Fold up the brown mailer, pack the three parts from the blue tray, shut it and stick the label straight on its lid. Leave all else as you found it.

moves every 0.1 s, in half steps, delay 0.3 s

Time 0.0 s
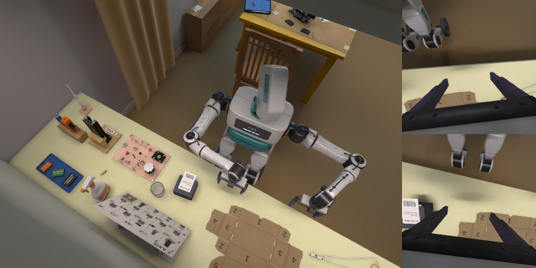C563 R545841340500600500590500456128e491792390 L646852310500600500590500456128e703795358

hold
B502500505
B508500517
B517500534
R502502498 L502502500 B524501549
B529502559
B532502565
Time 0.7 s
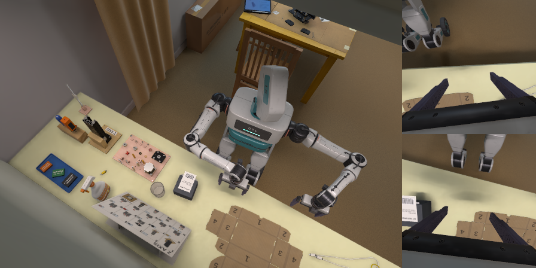C563 R548841337500600500591500459128e492792386 L650852310500600500591500459128e704795359

L502500500 B532502566
R500500498 B530502562
B526501553
B520501541
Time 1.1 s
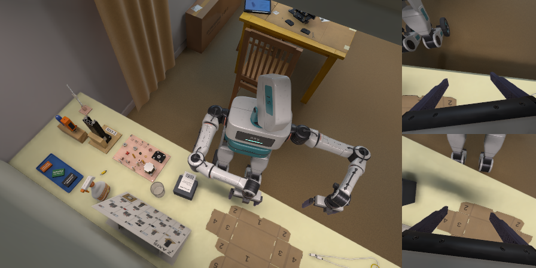C563 R563841318500600500597500476128e499792359 L668852311500600500597500476128e712795369

L498500500 B512500526
R498498502 L498500500
hold
L498498500
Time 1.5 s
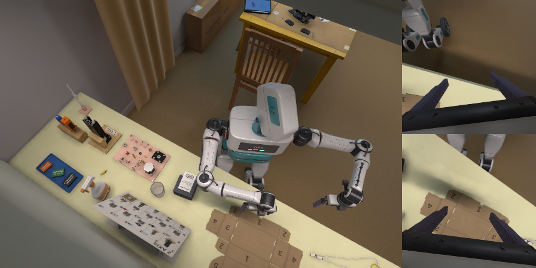C563 R578842305500600500600500491128e509792334 L683852314500600500600500491128e718795379

L500500498
hold
hold
R496502502500500500460 L496502496500500500460
